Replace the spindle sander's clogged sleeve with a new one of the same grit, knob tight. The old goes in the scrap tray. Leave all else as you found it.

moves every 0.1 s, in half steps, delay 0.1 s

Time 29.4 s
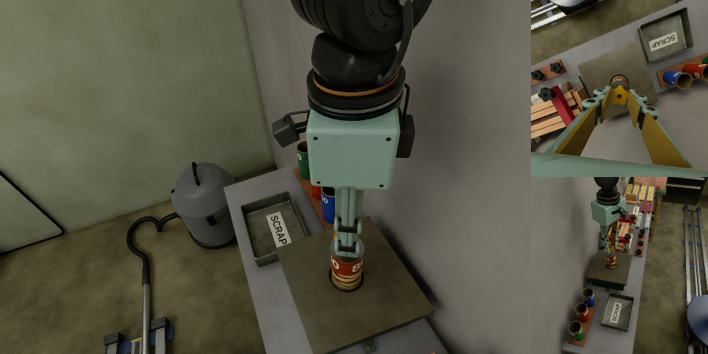C544 R515602317500600500515500599037e426451277

R499496497500416500500
R499496497500416500500
R499496497500418500500
R499496497500416500500
R499496497500416500500
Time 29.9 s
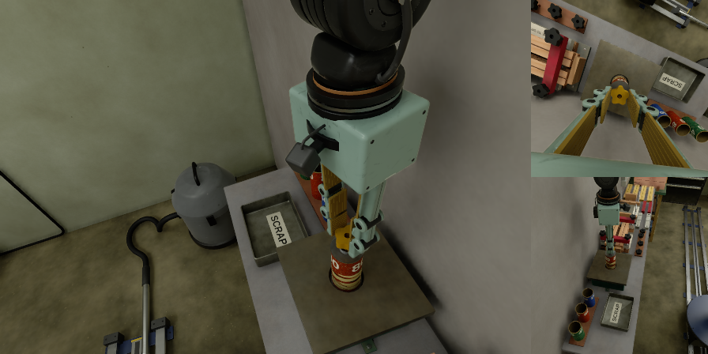C544 R515602317500600500443500582037e426451277

R499496497500416500500
R499496497500416500500
R499496497500416500500
R499494497500416500500
R499494497500416500500
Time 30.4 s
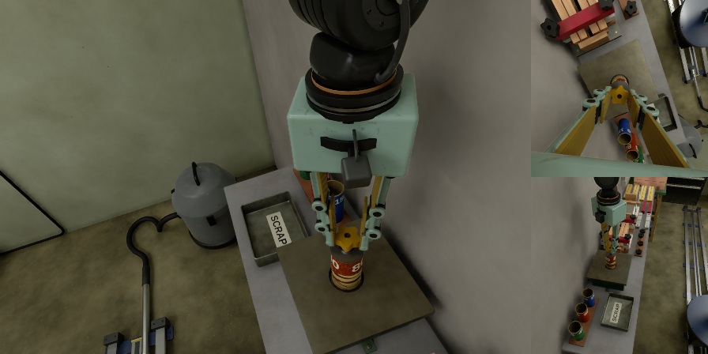C544 R515602317500600500402500519037e426450277

R499494497500418500500
R500494496500418500500
R500494496500416500500
R502494496500416500500
R501494498500416500500
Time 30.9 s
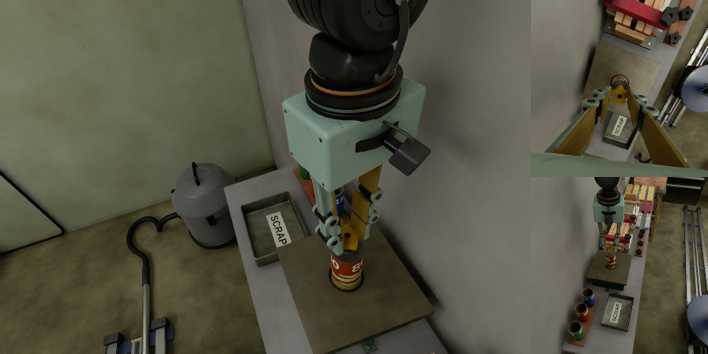C544 R514602317500600500416500446037e425450277

R501494498500416500500
R501494498500416500500
R501492498500416500500
R501492498500416500500
R501492498498424499500
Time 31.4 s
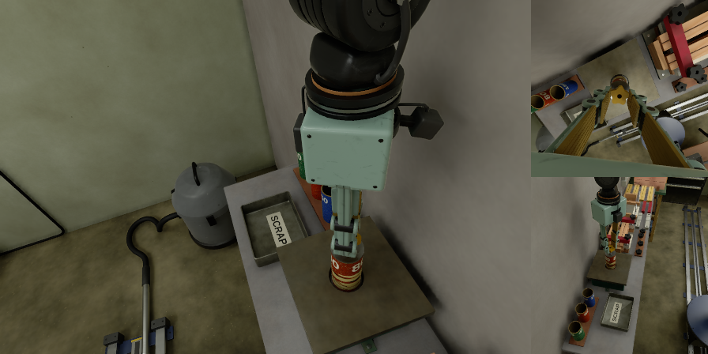C544 R514602317500600500477500403037e426450276

R501492498500434500500
R501492498500454500500
hold
hold
hold
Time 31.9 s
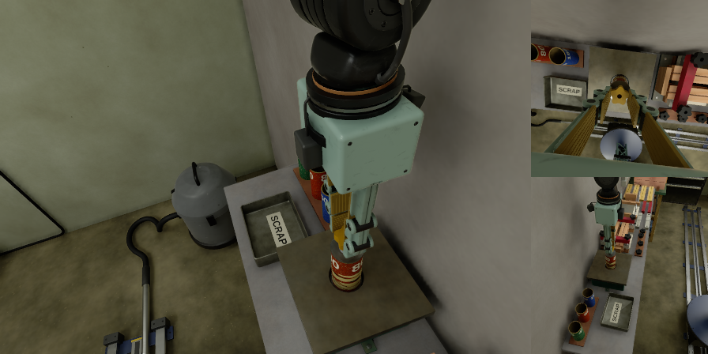C544 R514602317500600500526500403037e426450276

R501496498
R501498498498500499512
R501500498
hold
R501500498500500500500
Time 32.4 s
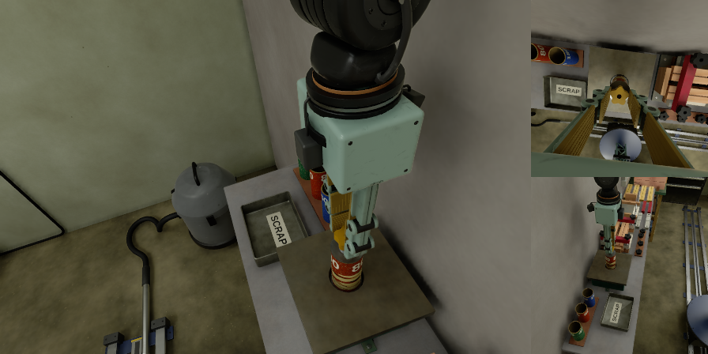C544 R515601316500600500526500403046e426450277

R499500502500504500500
R500500500500522500500
R499500502500544500500
R500500500500564500500
R500500500500578500500
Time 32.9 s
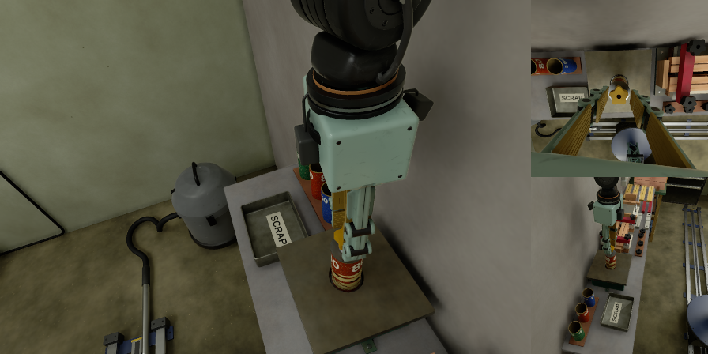C544 R515601317500600500505500400049e426450277

R500500500500584500500
R500500500500584500500
R498500499500584500500
R498500499500584500500
R500500500500584500500
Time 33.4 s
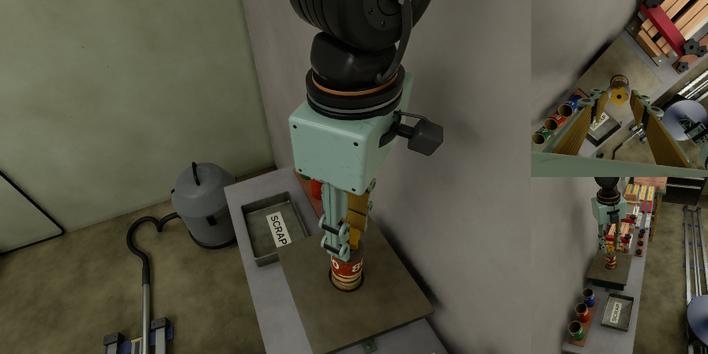C544 R514601316500600500435500424049e426450276

R502500501500582500500
R500500500500582500500
R500500500500584500500
R500500500500584500500
R500500500500584500500
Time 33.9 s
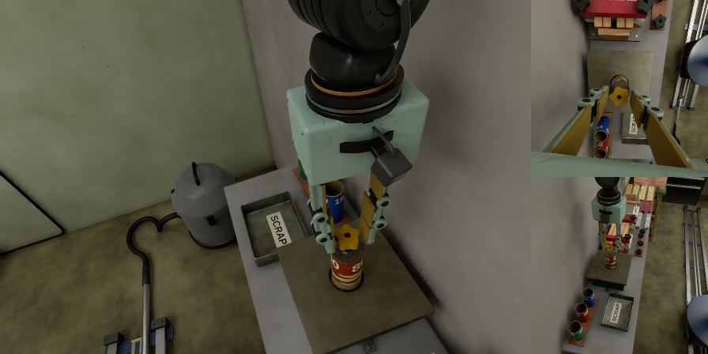C544 R515601316500600500400500490049e426450276

R500500500500584500500
R500500500500584500500
R500500500500582500500
R500500500500582500500
R500500500500584500500
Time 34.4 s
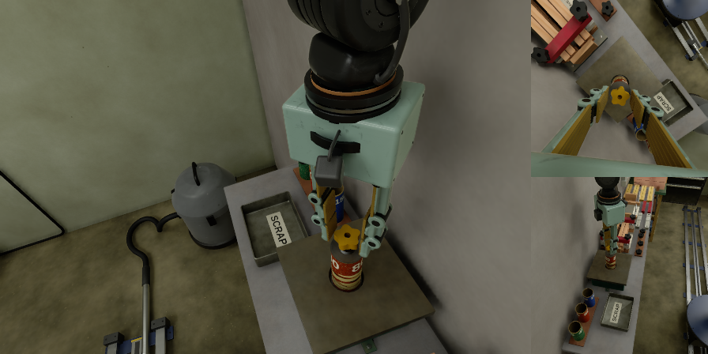C544 R514601316500600500421500562049e425450276

R500500500500584500500
R500500500500584500500
R500500500500584500500
R500500500500584500500
R500500500502582501500
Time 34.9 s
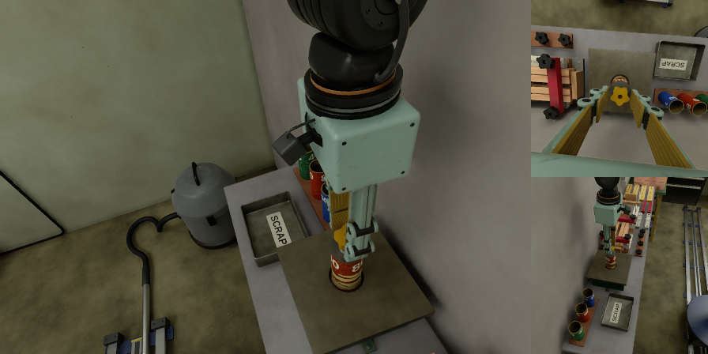C544 R515602316500600500487500599049e425450277

R500500500502582501500
R500500500500584500500
R500500500500584500500
R500500500500584500500
R500500500500584500500
